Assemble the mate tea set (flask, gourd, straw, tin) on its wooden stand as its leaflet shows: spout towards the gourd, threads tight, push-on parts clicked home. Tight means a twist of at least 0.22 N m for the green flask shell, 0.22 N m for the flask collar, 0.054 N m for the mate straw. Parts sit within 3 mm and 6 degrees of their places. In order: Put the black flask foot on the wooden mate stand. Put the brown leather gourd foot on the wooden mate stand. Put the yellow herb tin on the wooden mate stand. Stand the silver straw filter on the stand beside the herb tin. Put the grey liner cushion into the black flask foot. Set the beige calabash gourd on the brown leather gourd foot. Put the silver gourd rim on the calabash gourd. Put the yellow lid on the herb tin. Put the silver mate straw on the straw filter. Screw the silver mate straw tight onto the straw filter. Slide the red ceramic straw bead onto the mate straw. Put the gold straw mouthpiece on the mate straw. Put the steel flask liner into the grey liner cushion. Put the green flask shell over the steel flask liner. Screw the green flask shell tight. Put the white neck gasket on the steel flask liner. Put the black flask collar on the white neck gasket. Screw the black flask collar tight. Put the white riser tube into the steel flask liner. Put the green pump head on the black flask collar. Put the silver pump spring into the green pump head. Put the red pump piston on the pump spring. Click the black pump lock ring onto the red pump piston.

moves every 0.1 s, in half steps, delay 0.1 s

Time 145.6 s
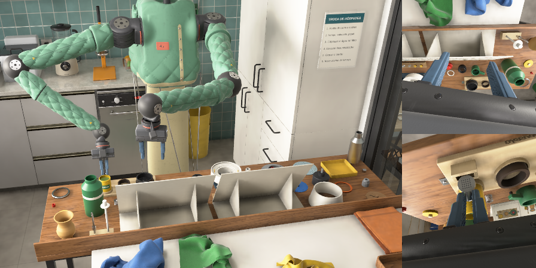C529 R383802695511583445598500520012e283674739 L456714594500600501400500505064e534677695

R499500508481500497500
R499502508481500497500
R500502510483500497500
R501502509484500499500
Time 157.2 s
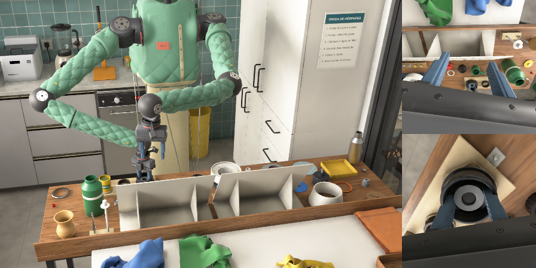C529 R432812696500600500589500454048e320701706 L456714595500600501400500505064e534677695

R503434500
R498410497
R491400491500500500540
R481398477500500500540e470440499
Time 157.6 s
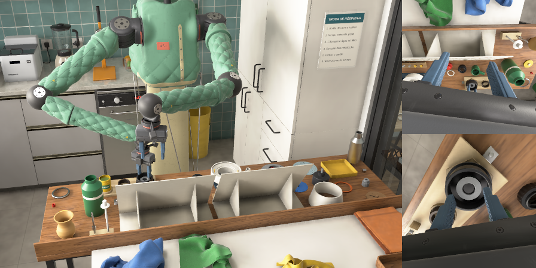C529 R432798696500600500589500454048e315694706 L456715595500600501400500505064e534677695

R470406465500500500540e468438503
R460418450501500502540
R452430438501500502527
R445442429
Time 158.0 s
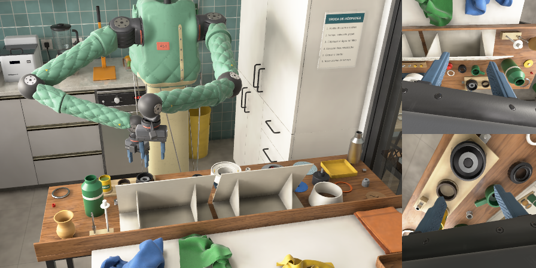C529 R424779686500600500589500454097e307681709 L456714595500600501400500505064e534677695

R443456425
R439466420
R438474421
R438478419
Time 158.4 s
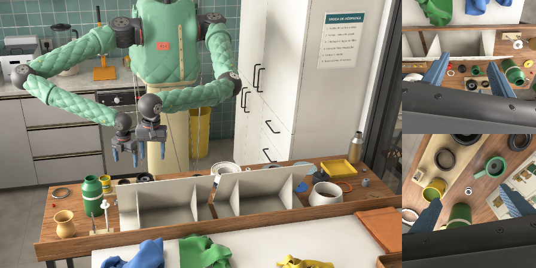C529 R412771669500600500589500454098e300674714 L456714595500600501400500505064e534677695

R436478415e491476504
R436478415
R438478419
R438478419
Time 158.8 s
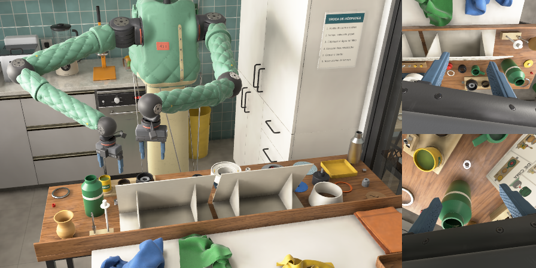C529 R398767651500600501589500454098e297669716 L456714594500600501400500505064e534677695

R436478418
R437480420
R434480417
R436482418e517496479
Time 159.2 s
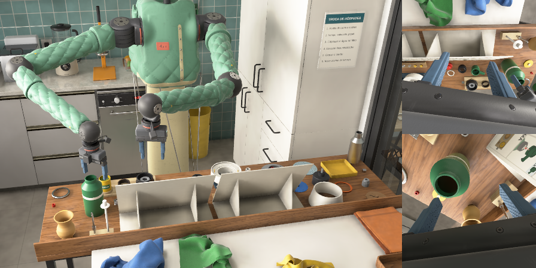C529 R384763633500600501589500454098e297667716 L456714595500600500400500505064e534678695

R438484419e522498472
R437494417e527506469
R439512420e534518464
R444532427e540526460
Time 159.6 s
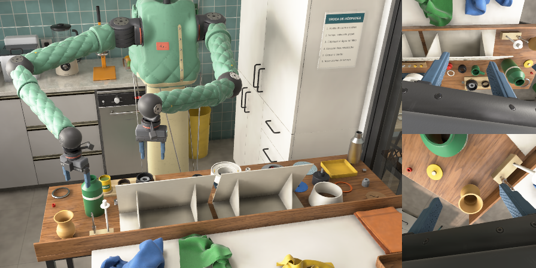C529 R370762614500600501589500454098e300667712 L456714595500600501400500505064e535678695

R450554435e547532455
R465572454
R478582472
R489572488
